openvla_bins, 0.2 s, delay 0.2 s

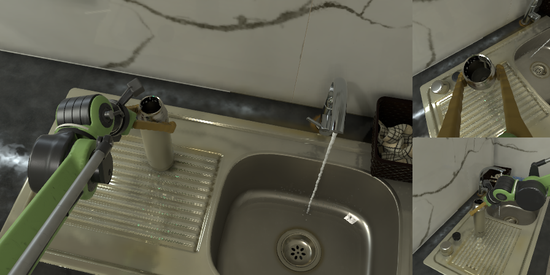R -114 -42 1131, 37 -3 93, 83 46 -32, 70. Camera 1103, -2 -54 -84

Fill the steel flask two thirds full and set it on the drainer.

127 128 128 129 128 128 92
